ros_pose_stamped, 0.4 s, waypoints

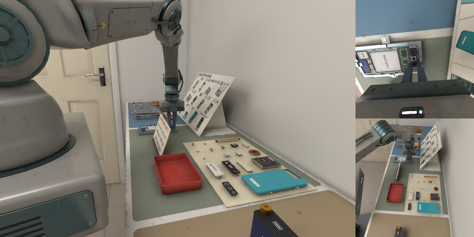R 550 411 31, 0 0 -100, 97 -26 0, 12. Base. Camera 148 -350 323, 48 83 -29, 87 -49 1
pose: {position: {x: 0.5502, y: 0.4107, z: 0.0306}, orientation: {x: -0.793, y: -0.609, z: -0.001, w: 0.002}}
gripper: {position: 0.0123}
base: {forward: 0.0000, left: 0.0000, turn_left: 0.000}

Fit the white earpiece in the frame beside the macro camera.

pose: {position: {x: 0.5503, y: 0.4112, z: 0.0395}, orientation: {x: -0.793, y: -0.609, z: 0.000, w: 0.003}}
base: {forward: 0.0001, left: 0.0000, turn_left: 0.000}
